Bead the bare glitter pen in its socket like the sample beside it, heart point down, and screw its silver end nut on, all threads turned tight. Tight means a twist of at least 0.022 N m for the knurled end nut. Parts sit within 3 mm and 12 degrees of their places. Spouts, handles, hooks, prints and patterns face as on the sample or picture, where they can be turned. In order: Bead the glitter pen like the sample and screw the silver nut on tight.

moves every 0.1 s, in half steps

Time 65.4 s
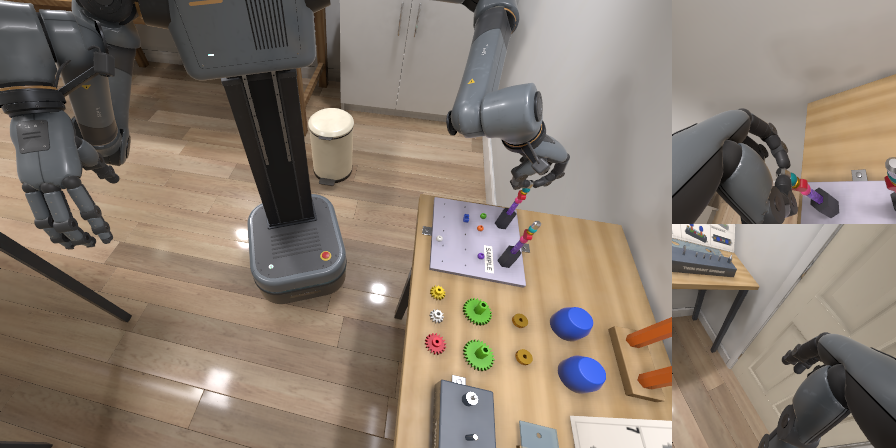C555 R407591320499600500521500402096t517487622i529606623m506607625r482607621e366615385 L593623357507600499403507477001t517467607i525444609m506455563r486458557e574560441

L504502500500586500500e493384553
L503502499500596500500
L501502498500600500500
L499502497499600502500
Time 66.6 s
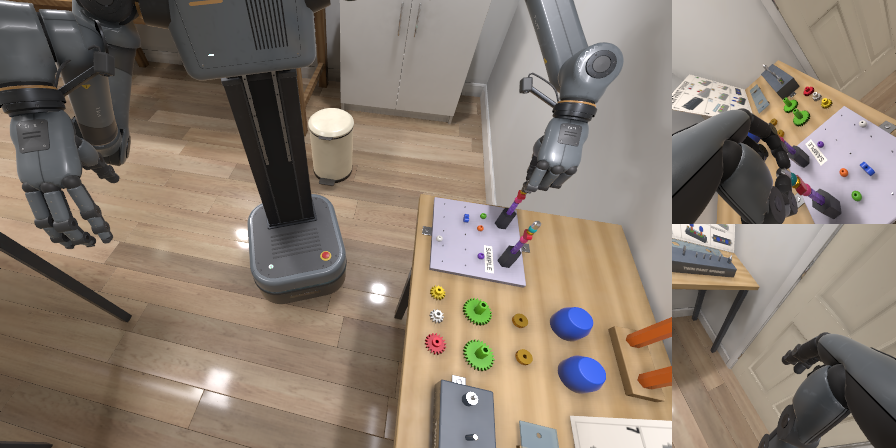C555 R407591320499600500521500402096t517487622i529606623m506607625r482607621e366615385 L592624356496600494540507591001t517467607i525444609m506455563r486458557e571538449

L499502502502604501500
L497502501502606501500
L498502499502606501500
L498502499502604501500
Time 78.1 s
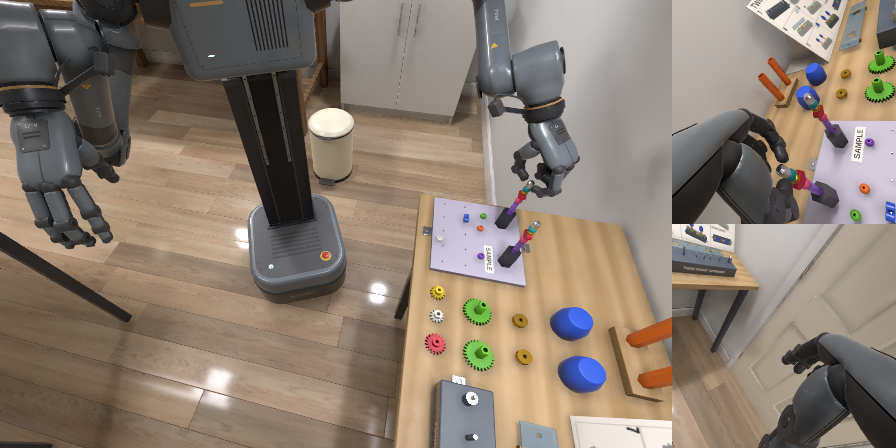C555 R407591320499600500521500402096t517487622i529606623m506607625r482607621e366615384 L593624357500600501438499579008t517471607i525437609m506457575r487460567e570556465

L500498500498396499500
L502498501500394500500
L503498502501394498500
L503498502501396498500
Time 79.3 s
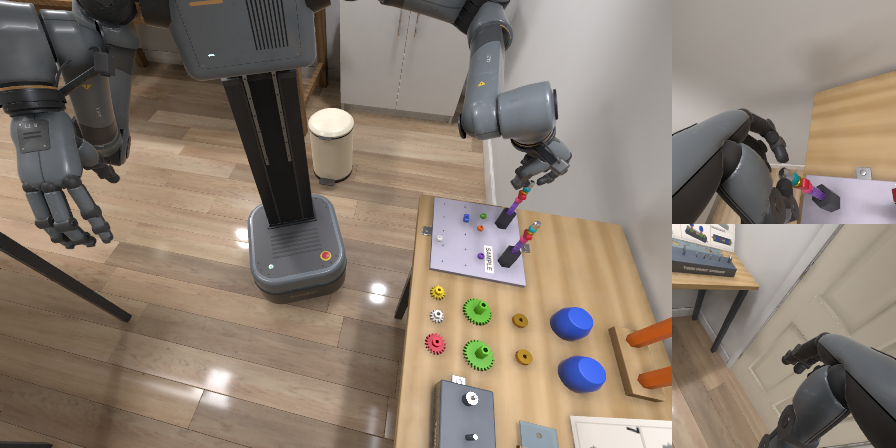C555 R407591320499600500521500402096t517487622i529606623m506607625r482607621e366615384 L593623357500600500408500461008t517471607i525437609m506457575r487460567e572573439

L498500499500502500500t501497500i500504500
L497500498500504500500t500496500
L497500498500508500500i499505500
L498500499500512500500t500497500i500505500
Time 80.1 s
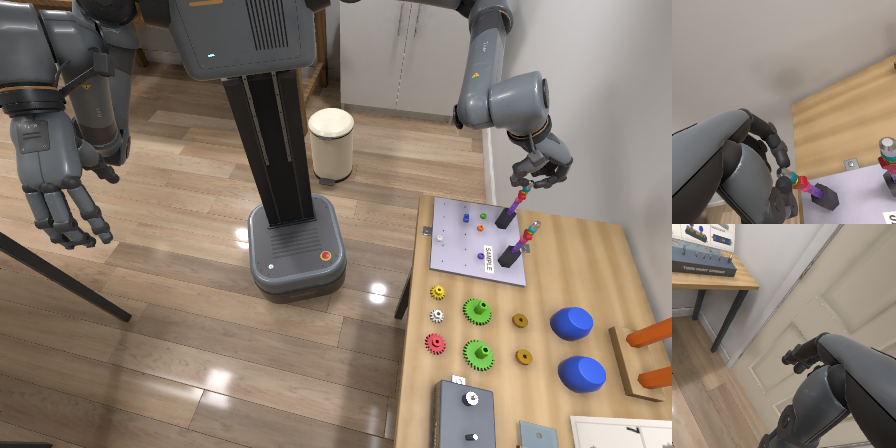C555 R407591320499600500521500402096t517487622i529606623m506607625r482607621e366615384 L593624357500600500401500488002t517469608i525443609m506457575r487460566e573567445

L502500501500582500500t501494497i500504497
L498500499499594502500m500500497r500500497e494438568
L497500498499598502500t500494498i499505497m500500497r500500497e487468568
Re500500500 L498500499499600502500m500500497r500500497
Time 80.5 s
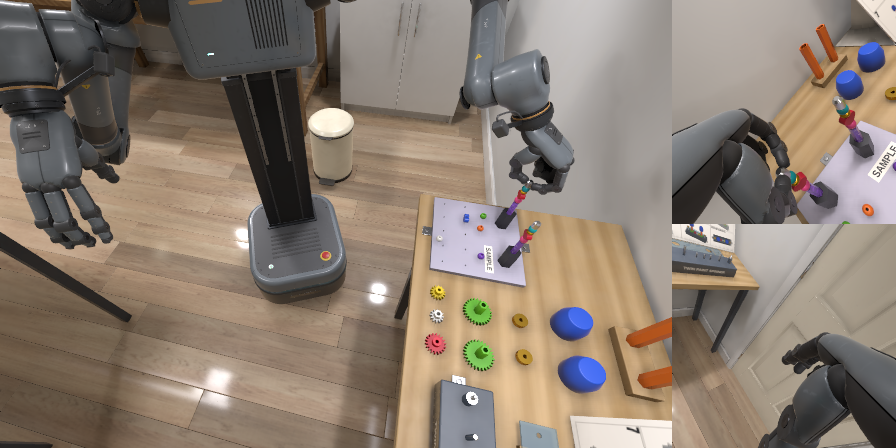C555 R407591320499600500522500402096t517487622i529606624m506607625r482607621e366614385 L593624357500600501419499559001t517467607i525443608m506456570r487460562e571555459

L500500500499598502500m500500497r500500497
L503500499500594500500m500500497r500500497
L503500499498584499500m500500497
L503500499499576502500m500500497r500499498
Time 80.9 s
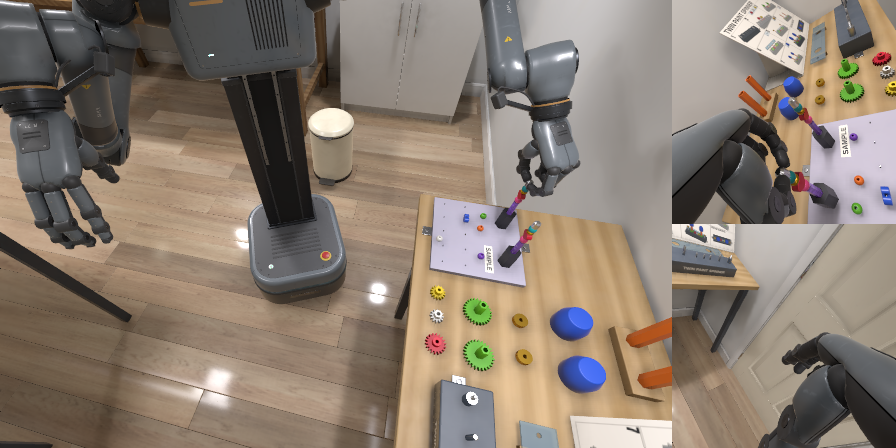C555 R407591320499600500521500402096t517487622i529606623m506607625r482607621e366615384 L593624357500600500473500596000t516467607i525443608m506456567r487460559e569551465

L502500501500570500500
L503498499500572500500m500499498r500499498e507532483
L500498500500576500500
L498500499501580503500
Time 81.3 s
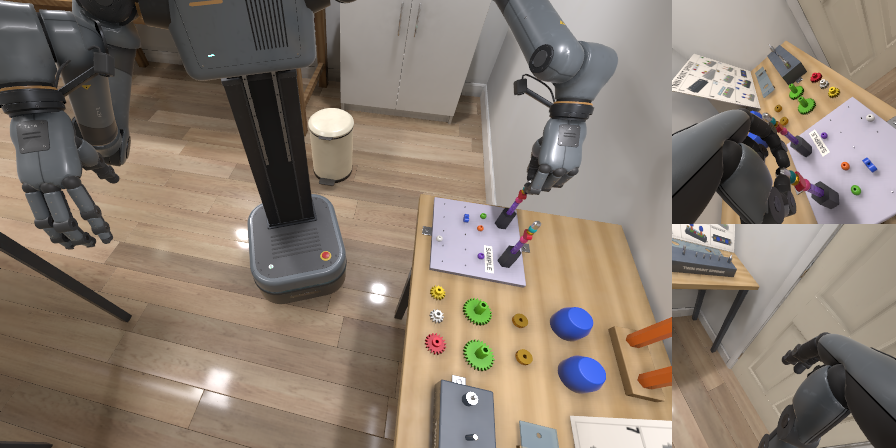C555 R407591320499600500521500402096t517487622i529606623m506607625r482607621e366615384 L593624357501600500527500596001t516467607i525443608m506456565r487459557e571555461

L498500499502590501500t502495498i500506497m500499499r500498499
L498498499502600501500
L498498499502604501500
L498500499502602501500
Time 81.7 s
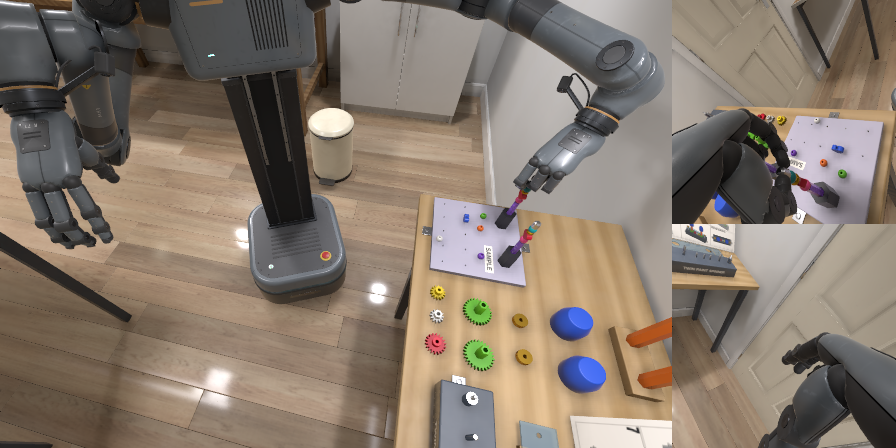C555 R408591320499600500522500402096t517487622i529606624m506607625r482607621e366615384 L593624356500600499584501555001t517467607i525443609m506455564r486457556e573568446

L497500501503602499500e496518397
L497500501503598499500
L500500500503580499500
L500498500503556499500e491498447
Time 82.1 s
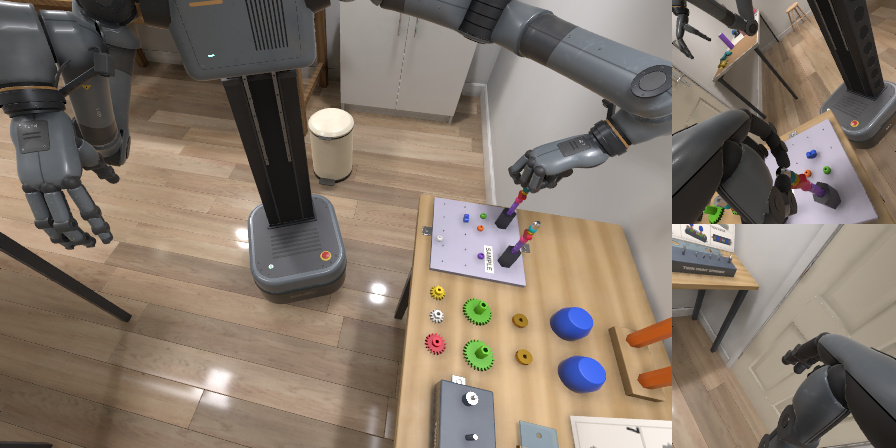C555 R407591320499600500521500402096t517487622i529606623m506607625r482607621e366615384 L592624356499600499600501498001t517467607i525443609m506455564r486457556e571571426

L501498503501530498500
hold
Lt501496499i500505497
Lt501498500i500504499r500501501
Lt500498500m500501502r500501502
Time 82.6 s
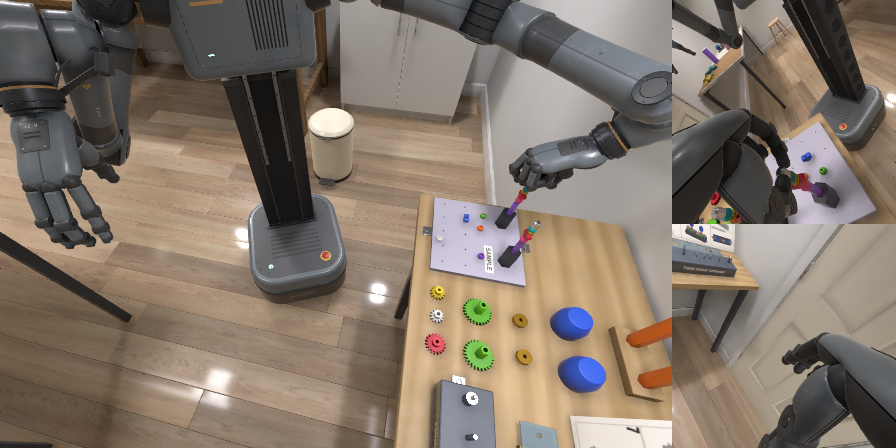C555 R407591320499600500521500402096t517487622i529606623m506607625r482607621e366615384 L592624356499600499599501485002t517467607i525443609m506455564r486457556e571570423

Lr500501503
Li500503498m500501503
L501502503
hold
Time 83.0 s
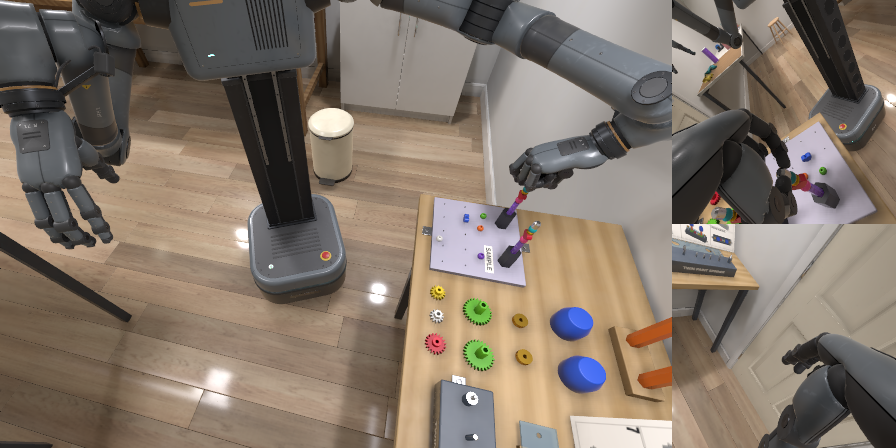C555 R407591320499600500521500402096t517487622i529606623m506607625r482607621e366615384 L592624356500600499599500485001t517468608i525444609m506456566r487458559e571570423

hold
L500500500501496498500r500501501
L500498500501492498500t500499499i500501499
L500498500500484500500t500501500i500499500r500499500
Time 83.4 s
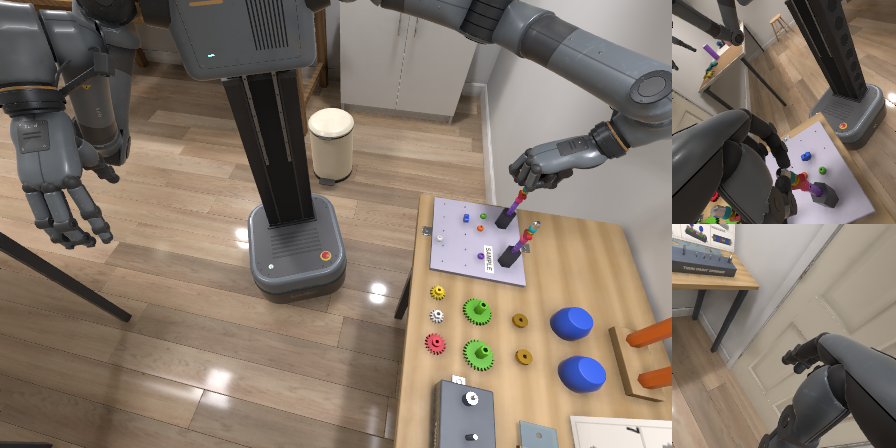C555 R407591320499600500521500402096t517487622i529606623m506607625r482607621e366615384 L592624356500600500599500488001t517467608i525444609m506456567r487459560e571570424

L500498500500474500500r500499499
L500500500500456500500t500502500i500498500
L500500500500436500500t500503500i500497500
L500498500500416500500t500505500i500496500e510470585
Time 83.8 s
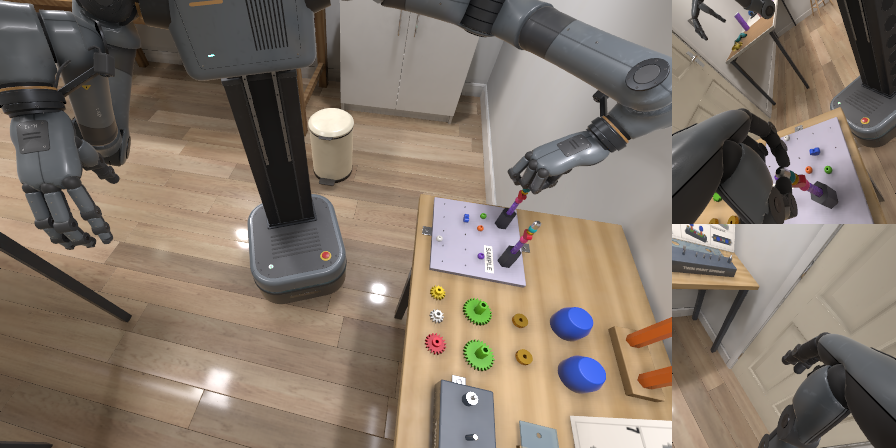C555 R407591320499600500521500402096t517487622i529606623m506607625r482607621e366615384 L593624356501600501598499520004t517469608i525442609m506456567r487458559e572569432

L501498503498404499500t500502500i500495500m500500501r500501501
L501498503497398501500m500500504r500501504
L499498502497398501500m500500506r500502506
L500500500498404499500t501499500r500501505
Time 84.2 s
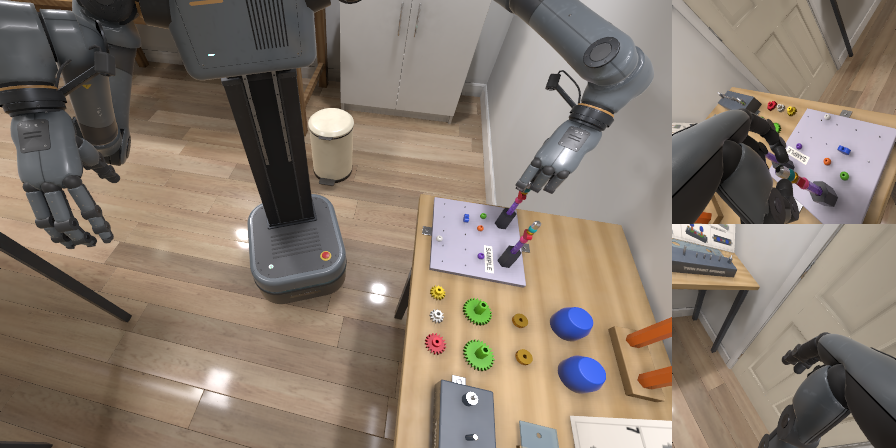C555 R408591320499600500522500402096t517487622i529606623m506607625r482607621e366615384 L593624357500600501566499575009t517471608i525437609m506456569r487459561e573556452

L498502499498414499500m500500504r500501504e487428548
L497502498498422499500e487458541
L498502499498430499500m500500502
L500500500498436499500e492478518
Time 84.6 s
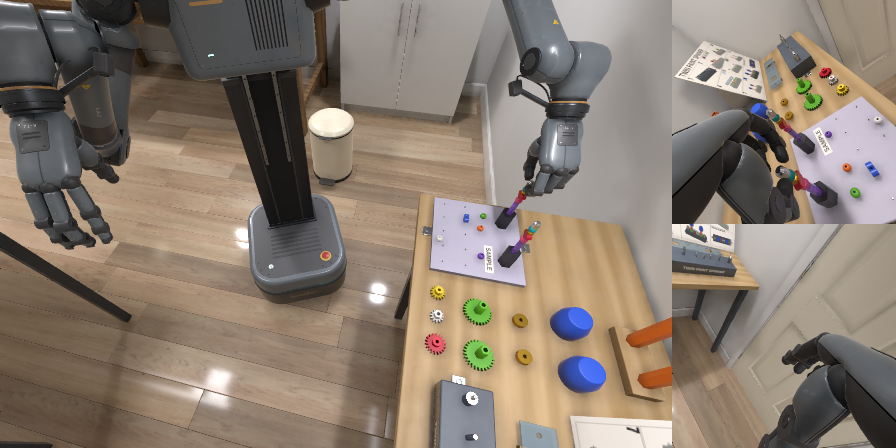C555 R407591320499600500521500402096t517487622i529606623m506607625r482607621e366615384 L593624357501600501503499600008t517471608i525437609m506456574r487460566e570544460

L497502501499436502500e495516525
L499500502497430501500e497558535
L503498499498426499500e500574525
L503498499499416497500
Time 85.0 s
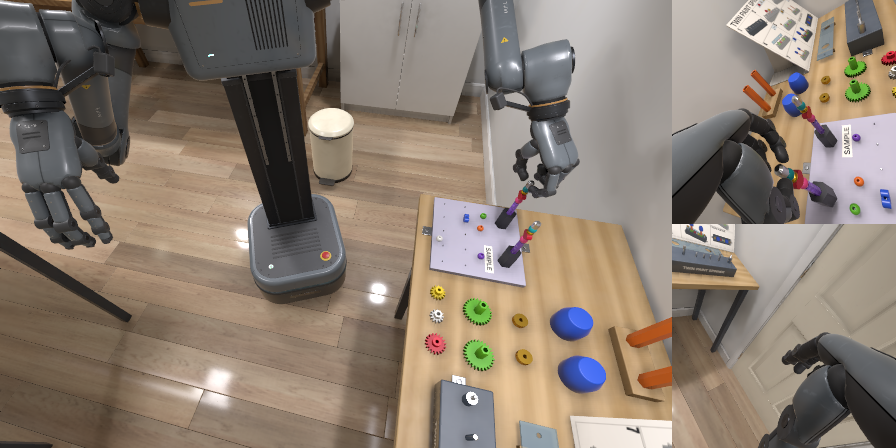C555 R407591320499600500521500402096t517487622i529606624m506607625r482607621e365615384 L593624357499600501454499589008t517471608i525437609m506456575r487460566e569553466

L501498498499406497500
L500500500499398497500
L502498501499394497500
L503498502500394500500
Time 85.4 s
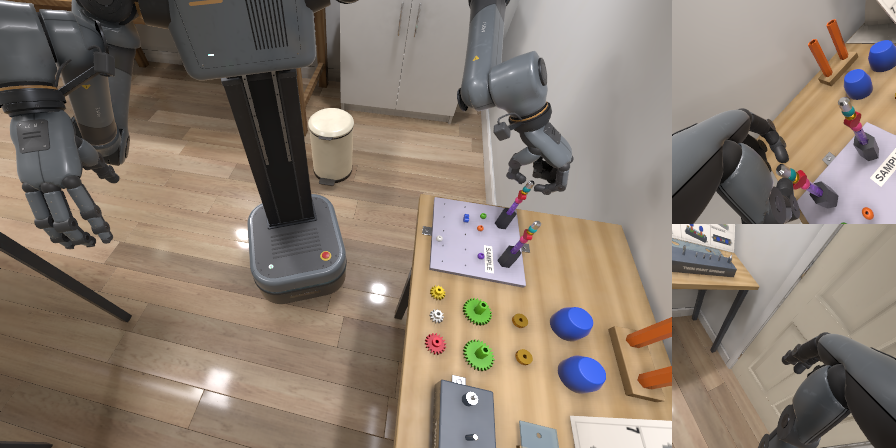C555 R407591320499600500521500402096t517487622i529606623m506607625r482607621e365615385 L593624357500600500407500536008t517471608i525437609m506456575r487460566e572558457

L502500501500396500500e506566419
L499500502503408499500
L497500501503426499500
L497500501502450501500
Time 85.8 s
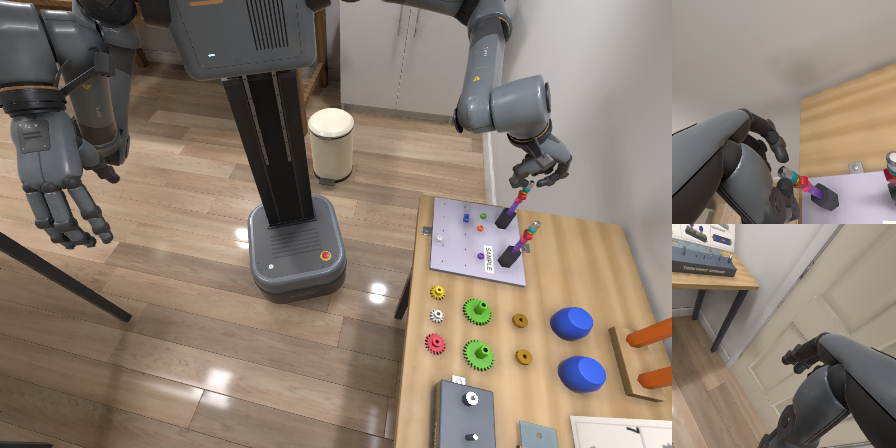C555 R407591320499600500521500402096t517487622i529606623m506607625r482607621e365615385 L593623357500600499405500470008t517471608i525437609m506456575r487460566e572571441

L499500502502476501500
hold
hold
hold
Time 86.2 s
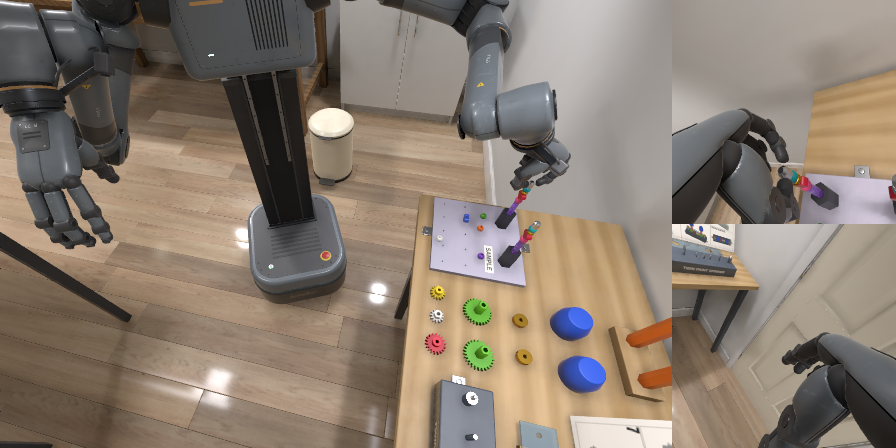C555 R407591320499600500521500402096t517487622i529606623m506607625r482607621e365615385 L593623357500600500408500460008t517471608i525437609m506456575r487460566e571574439

L500502500500502500500t500496500i500505500
L500502500500506500500
L500500500500508500500t500496500i500505500e503486506
L500498500500512500500t500497500i500505500
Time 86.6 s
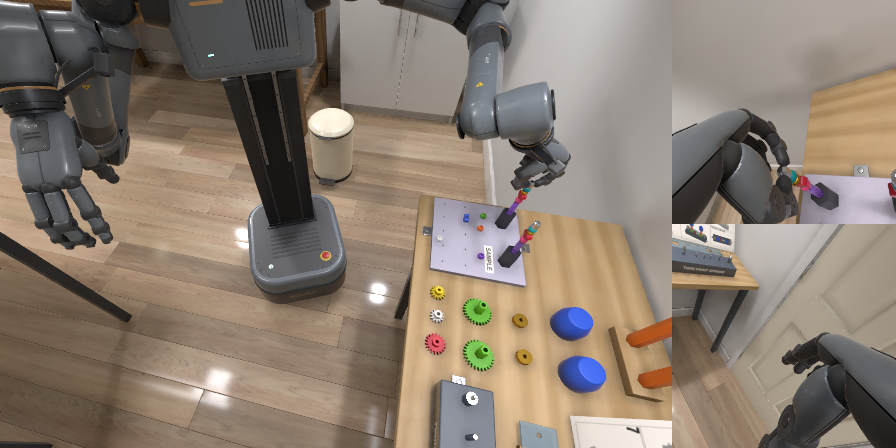C555 R407591320499600500521500402096t517487622i529606623m506607625r482607621e365614385 L593624357500600500407500463002t517467608i525441609m506456575r487460566e572573439

L500498500500522500500t500501500i500505500
L500500500500534500500t500501499i500502499
L500500500500552500500t501498498i500503497m500500498r500500498
L502500501499568502500t501494497i500503496m500500497r500500497
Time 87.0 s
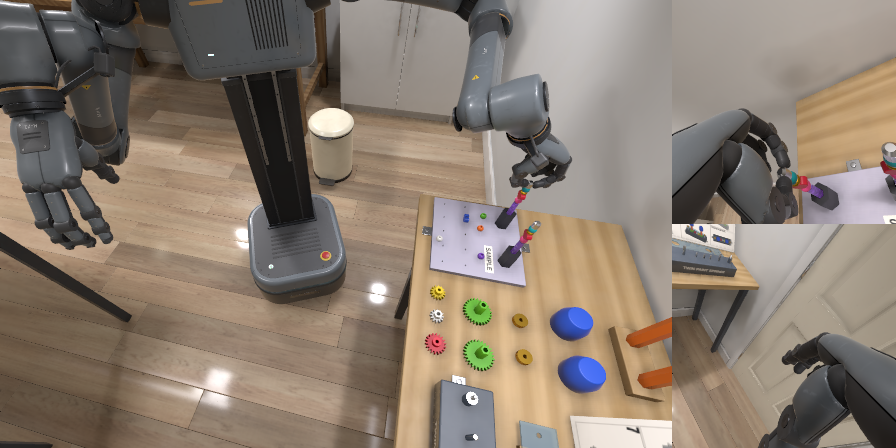C555 R407591320499600500521500402096t517487622i529606623m506607625r482607621e365614385 L593624357500600500401500488002t517468607i525444609m506456575r487460566e573567445

L502500501499580502500
L498500499499588502500t501493498i500505498m500500497r500500497e495424563
L497500498500596500500m500500497r500500497e488466567
L498500499500600500500m500500497
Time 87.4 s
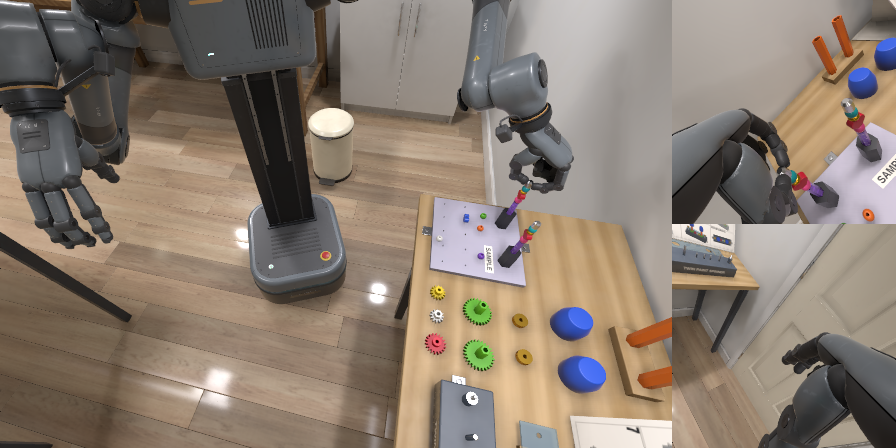C555 R407591320499600500522500402096t517487622i529606623m506607625r482607621e365614385 L593624357500600501413500550001t517467607i525443609m506456571r487460562e571554458

L502500501499598502500i500506497m500500497r500500497
L503502499499594502500
L501502498499586502500m500500497r500499497
L500500500499576502500
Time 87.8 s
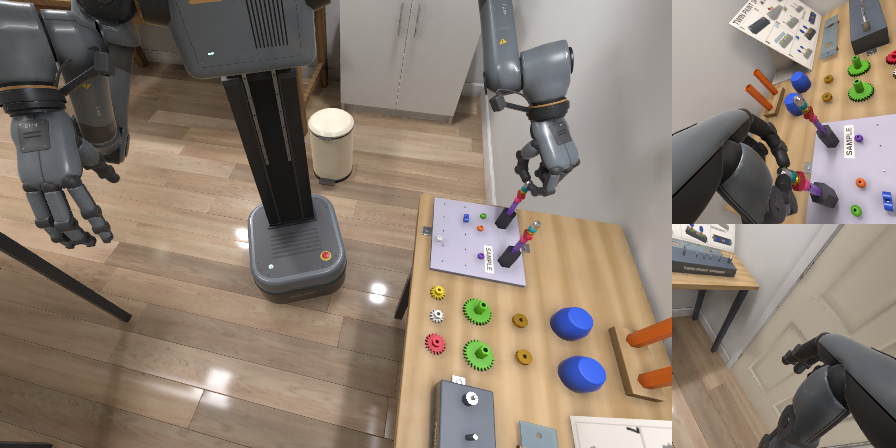C555 R407591320499600500521500402096t517487622i529606623m506607625r482607621e365614385 L593624357500600501466499594001t517466607i525443609m506456568r487460559e570550465

L502500501500570500500e503490486
L504500500500570500500m500500497r500499499e507532483
Re502504497 L500500500500576500500e509562480
L498500499500580500500
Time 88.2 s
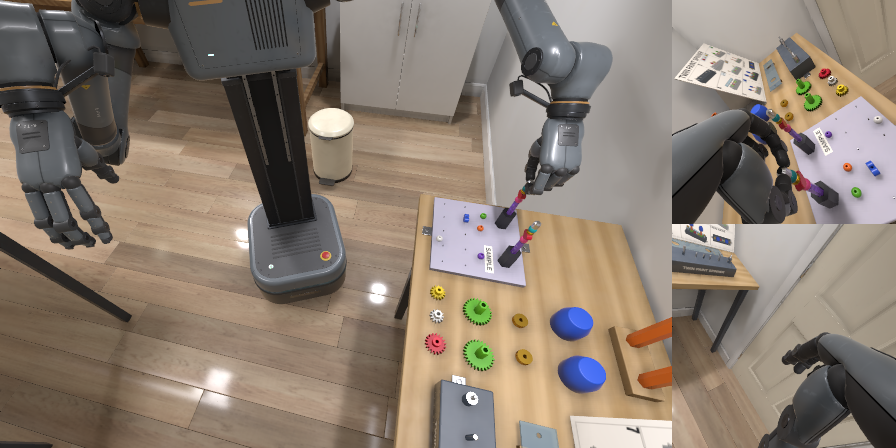C555 R407591320499600500521500402096t517487622i529606624m506607625r482607621e366615385 L594624357500600500511500599001t517466607i525443609m506456565r487459557e571555462

L498500499502590501500m500499499r500499499
L498500499502598501500
L497500498500602500500
L497500501500602500500
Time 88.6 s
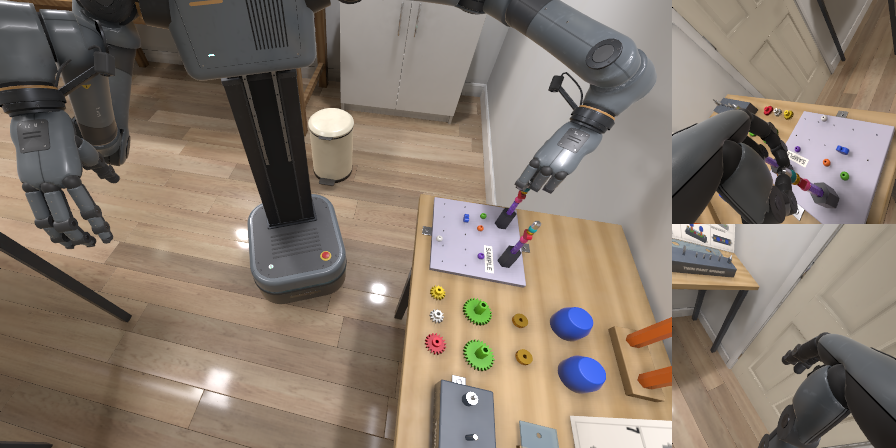C555 R407591320499600500521500402096t517487622i529606624m506607625r482607621e366615384 L593624356500600499577501564001t517466607i525443609m506455563r486457556e572567447

L499500502503602499500e498520393
L500500500503598499500
L502500501503580499500
L501500503503560499500e492496445
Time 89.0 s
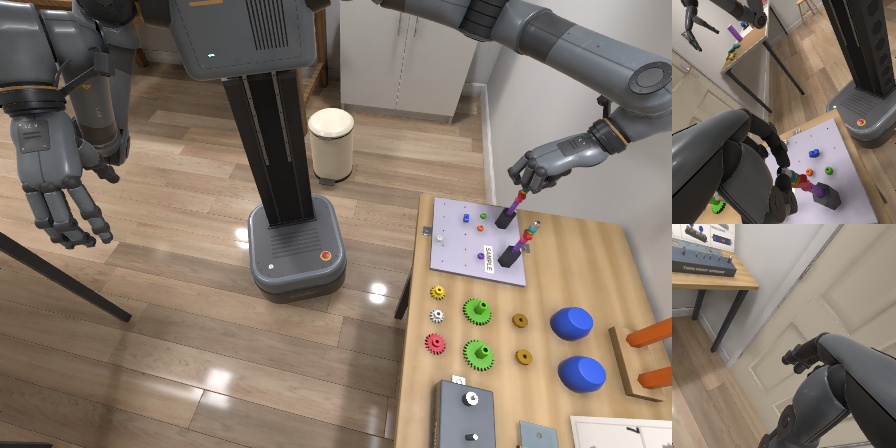C555 R407591320499600500521500402096t517487622i529606623m506607625r482607621e366615385 L592624356499600499600501500001t517466607i525443609m506455563r486457556e571571426

L503500504502532497500
hold
hold
hold
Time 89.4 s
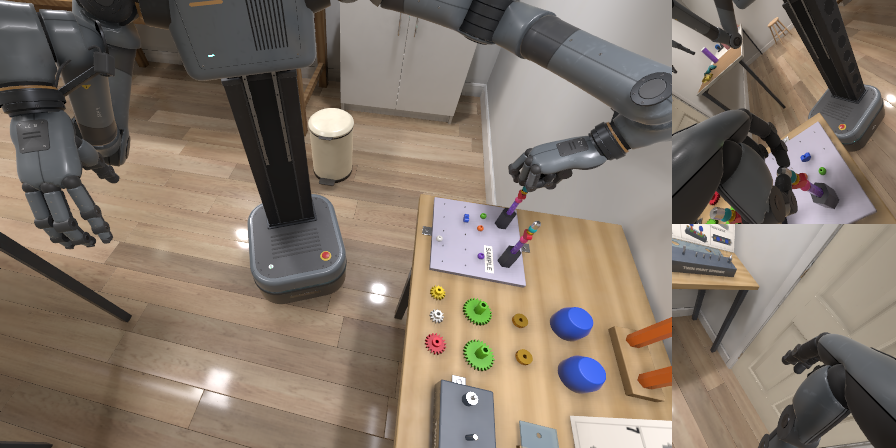C555 R407591320499600500521500402096t517487622i529606624m506607625r482607621e366615384 L592624356500600500599500485001t517466607i525443609m506455563r486457556e571570423

hold
L500498500500496500500t500496498i499505498
L500498500500492500500t500499500i500501500
L502498501500484500500t500501500i500499500
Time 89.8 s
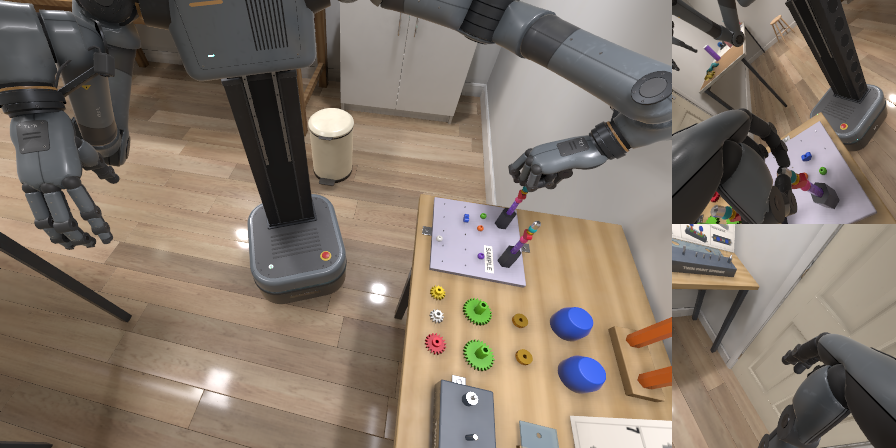C555 R407591320499600500521500402096t517487622i529606623m506607625r482607621e366615384 L592624356500600500599500487001t517466607i525443609m506455563r486457556e571570424

L502500501500474500500t500502500i500498500
L500500500500456500500t500502500i500498500
L500500500498436499500t500503500i500497500
L501500503498416499500i500496500m500501502r500501502
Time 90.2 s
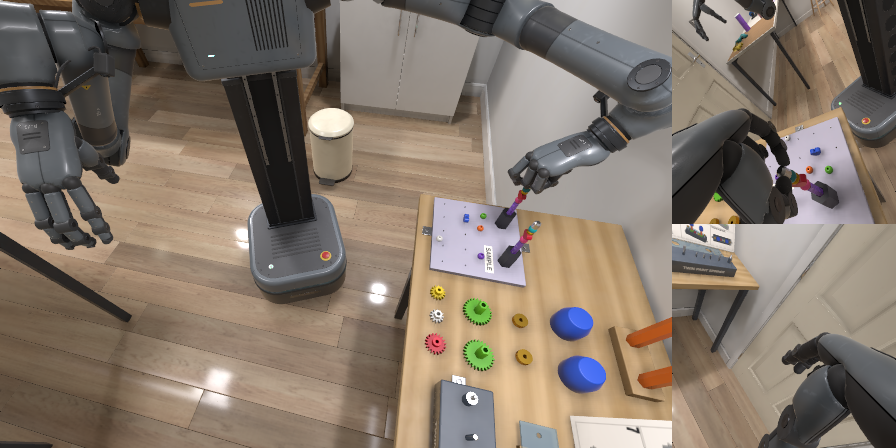C555 R407591320499600500521500402096t517487622i529606623m506607625r482607621e366615384 L593624356500600500598500520005t517469607i525440609m506455563r486457556e572569432

L501498503500404500500m500501505r500501505e507456598
L499498502500398500500m500500506r500503506
L500498500498398499500m500500506r500502506
L500500500498408499500m500500506r500501505
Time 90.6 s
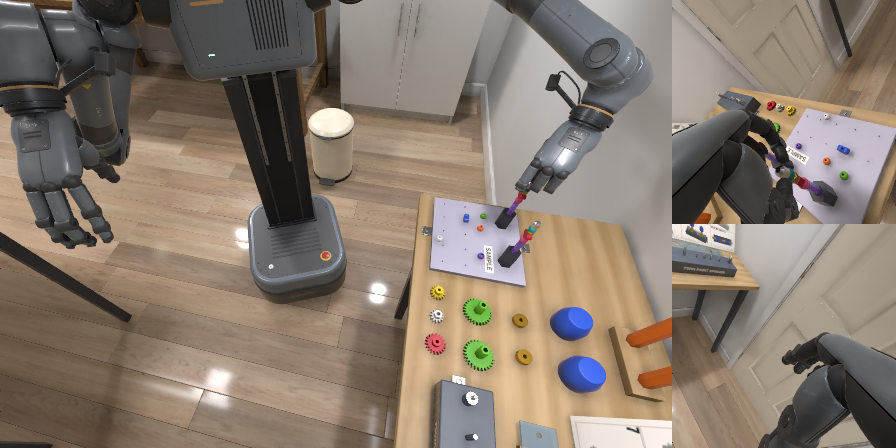C555 R408591320499600500522500402096t517487622i529606623m506607625r482607621e366615384 L593624357500600501566499575008t517470607i525437609m506456568r487460561e573556452

L498502499498420499500m500500505r500500504e488414539
L497502498498428499500m500500504e488444530
L498502499497432501500e488468530
L499502502497436501500e492490527
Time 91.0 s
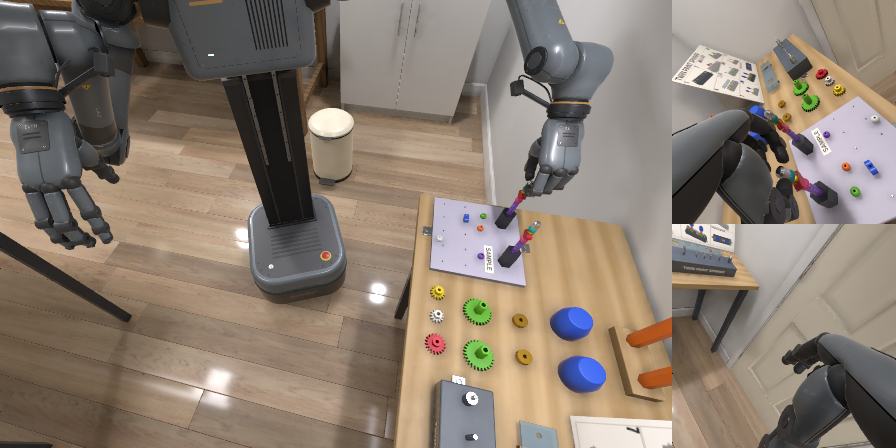C555 R407591320499600500521500402096t517487622i529606623m506607625r482607621e366615385 L593624357500600501513499599008t517471608i525437609m506456574r487460566e570543459

L499500502500438500500e495516529
L499500502500432500500e498546529
L500500500498426499500
L501500498498420499500
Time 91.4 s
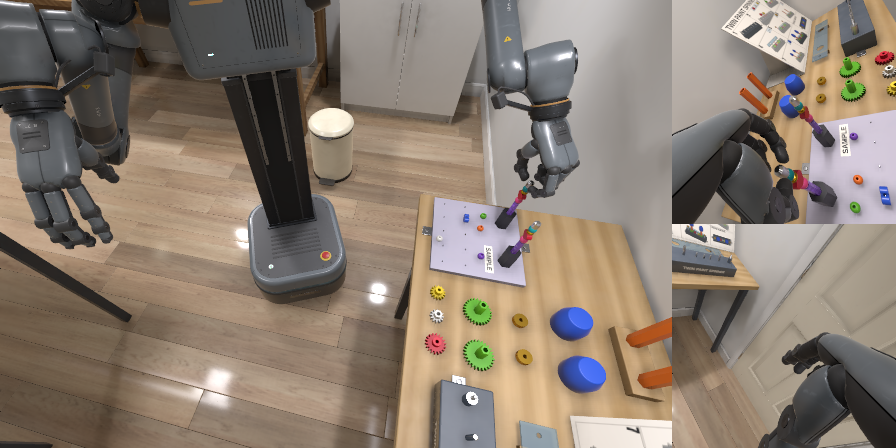C555 R407591320499600500521500402096t517487622i529606623m506607625r482607621e366614385 L593624357500600501458499591008t517471608i525437609m506456575r487460566e570549465

L501500498498410499500
L501498498499402497500
L502498501499404497500
L505496503499412497500
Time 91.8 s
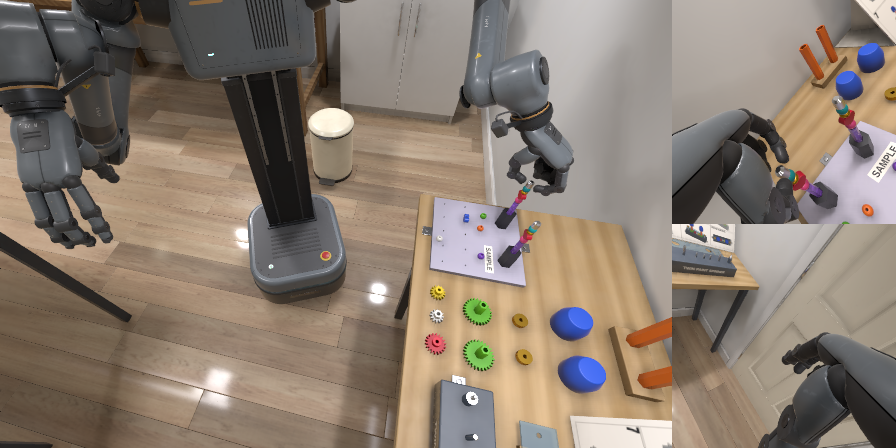C555 R407591320499600500521500402096t517487622i529606623m506607625r482607621e366614385 L593624357500600500414500551008t517471608i525437609m506456575r487460566e572551457

L503498502500410500500
L499500502500402500500
L496502500502412501500
L497502498502430501500
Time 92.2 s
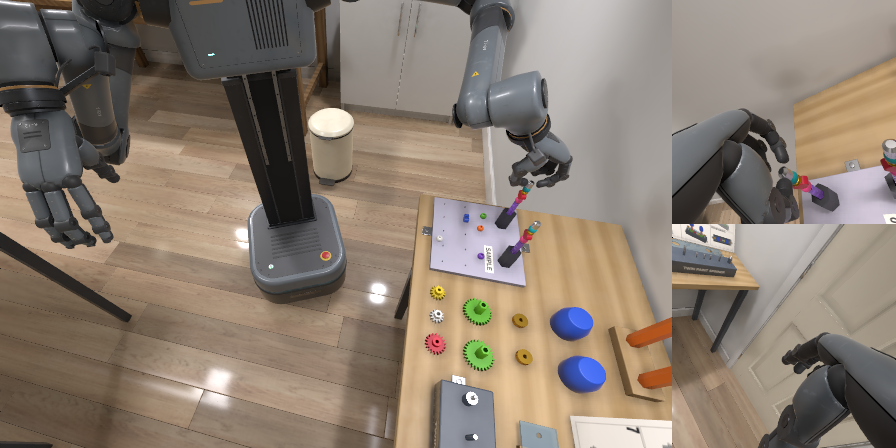C555 R408591320499600500521500402096t517487622i529606624m506607625r482607621e366614385 L593624357500600499401500486008t517471608i525437609m506456575r487460566e573567444

L497502498502456501500
hold
L501500503500496500500
hold
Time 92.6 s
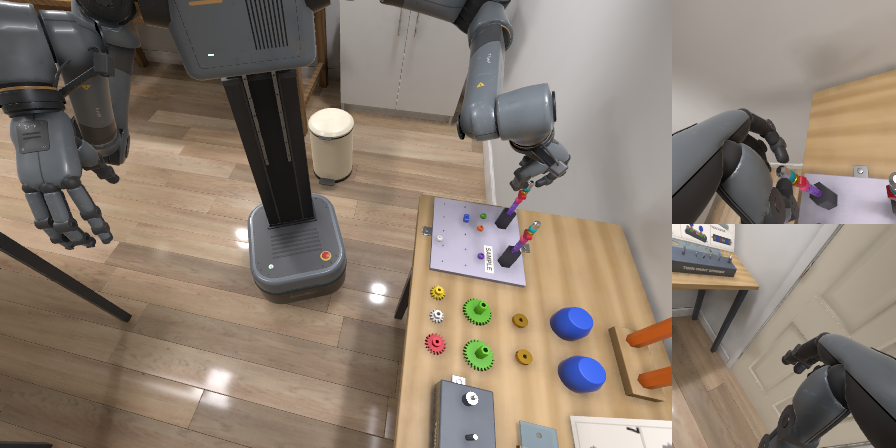C555 R407591320499600500521500402096t517487622i529606624m506607625r482607621e366614385 L593624357500600500408500460008t517471608i525437609m506456575r487460566e572572438

Lt500499500i500502500
L500500500502502501500t500495500i499505500
L499500502500504500500i499505500
L499500502500508500500i499506499
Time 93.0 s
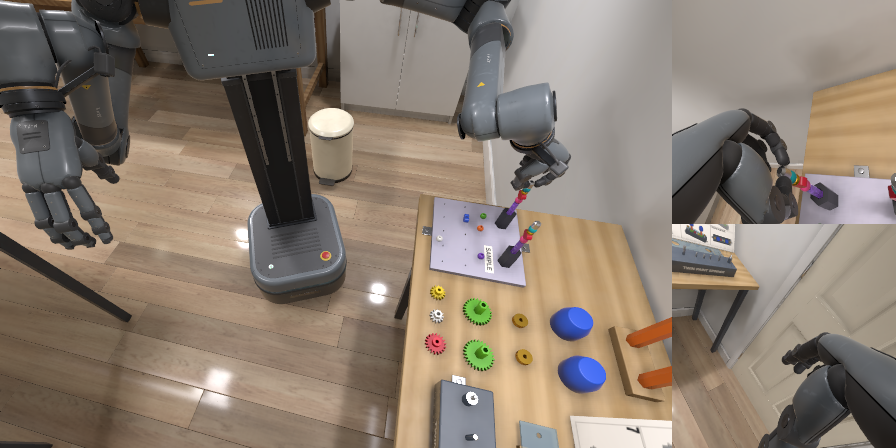C555 R407591320499600500521500402096t517487622i529606623m506607625r482607621e366614385 L593624357500600500408500461003t517467608i525441609m506456575r487460566e572572439

L499500502500510500500t500498500i499506499
L500500500500518500500t501501499i500502498
L500500500500530500500t501498498i500503498m500500497r500499498
L502500501500546500500t501497498r500500497
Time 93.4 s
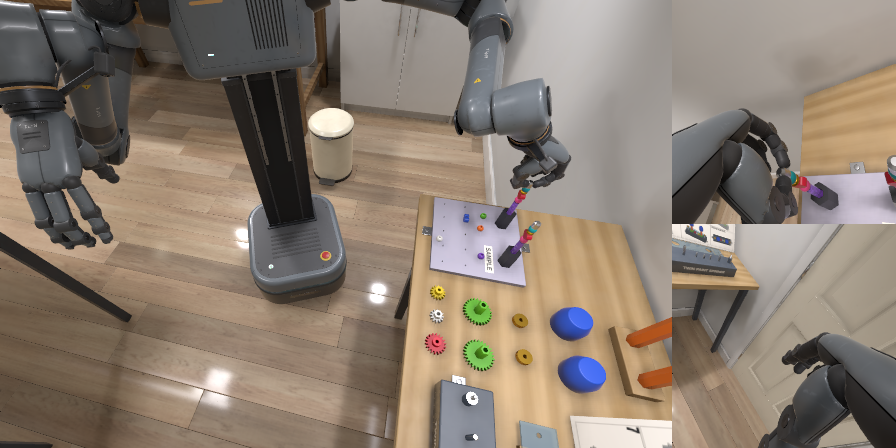C555 R407591320499600500521500402096t517487622i529606623m506607625r482607621e366614385 L593624357500600500403500475002t517468607i525444609m506456574r487460566e572569442

L502498501500562500500t501495498i500504498m500500497e505438553
L502498501500574500500m500500497r500500497
L500500500499582502500t501494498i500505498m500500497r500500497
Re500502500 L497500498499588502500m500500497e489442558
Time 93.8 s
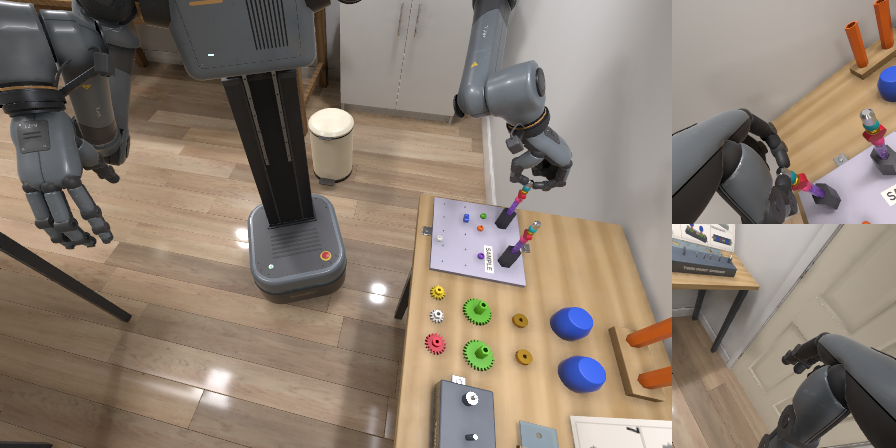C555 R407591320499600500521500402096t517487622i529606623m506607625r482607621e366615385 L593624357500600500404500526001t517467607i525444609m506456570r487460562e573554453

Re500502500 L495500497499594502500i500506498m500500497r500500497e486486563
L500502500499598502500m500500497
L503502502499596502500m500500497r500499497
L502502501500592500500
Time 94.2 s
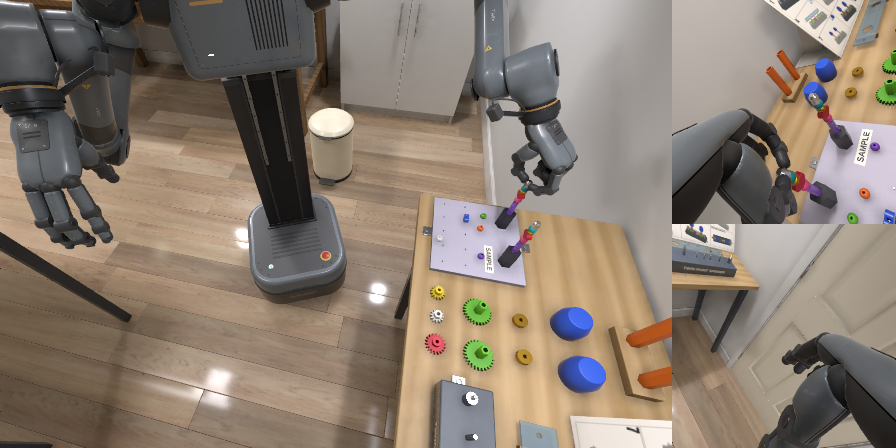C555 R407591320499600500521500402096t517487622i529606623m506607625r482607621e366615384 L593624357500600500444499583000t517467607i525444609m506456567r487459559e570551464

L501502498500580500500m500500497r500499498
L503502499500570500500
L504500500500568500500e504496484
L503500502500572500500m500499499r500499499e508544486
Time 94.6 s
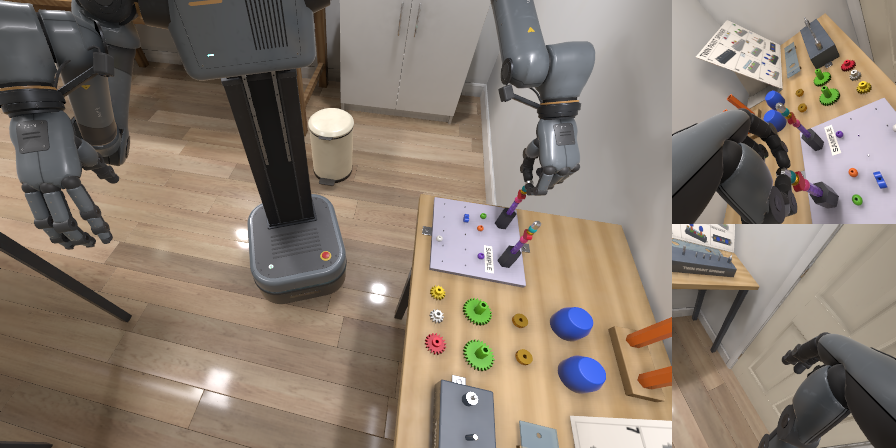C555 R407591320499600500521500402096t517487622i529606623m506607625r482607621e366615385 L593624357501600500496500600000t517467607i525444609m506456564r487459557e570547462

L500500500502576501500
L498500499502584501500
L498500499502594501500
L497500498502602501500
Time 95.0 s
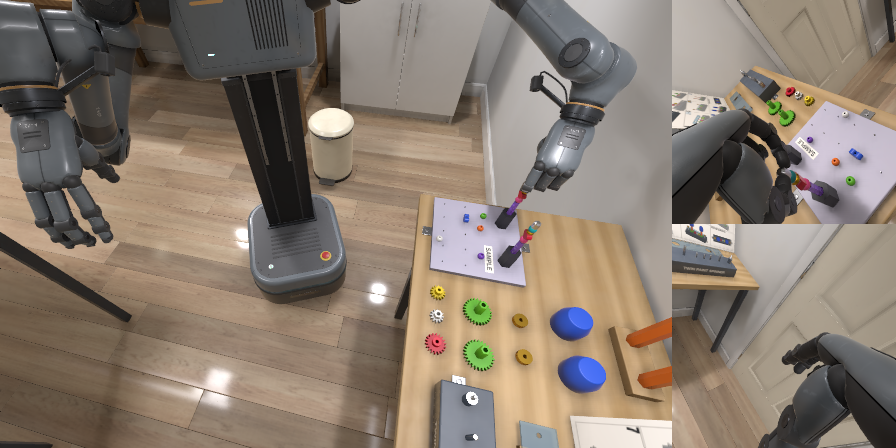C555 R407591320499600500521500402096t517487622i529606624m506607625r482607621e366615385 L593624357501600500555500584001t517467607i525444609m506455563r486458556e572561454

L498500499502602501500
L497502501502602501500
L499502502503602499500e495520394
L499500502503592499500
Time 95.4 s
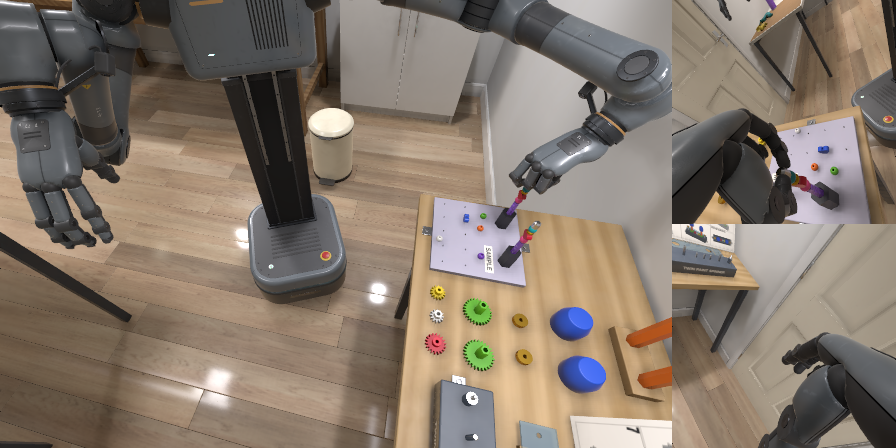C555 R407591320499600500522500402096t517487622i529606623m506607625r482607621e366615384 L592624356500600499597501523001t517467607i525444609m506455563r486458556e572570434

L500500500503574499500
L499500502503548499500e493496455
L501500503504522497500
hold
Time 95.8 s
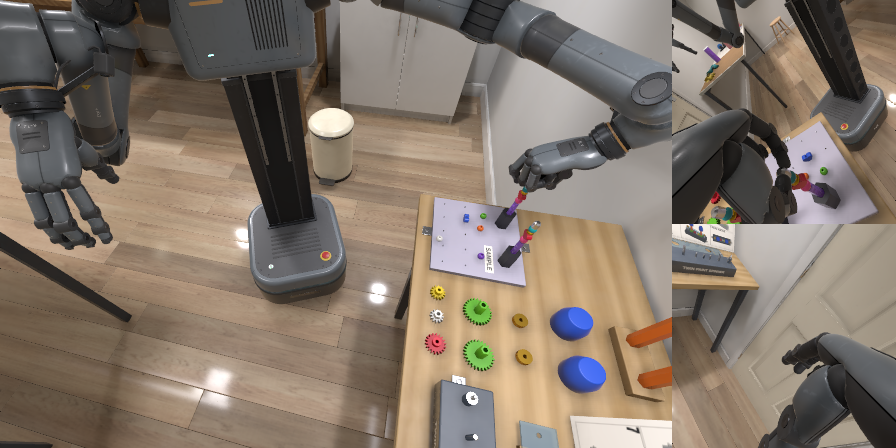C555 R407591320499600500521500402096t517487622i529606623m506607625r482607621e366615385 L592624356499600500599501486001t517467607i525444609m506455563r486458556e571570423

hold
hold
hold
L502500501500496500500t500497499i500503498
L502500501498494499500t500499500i500501500
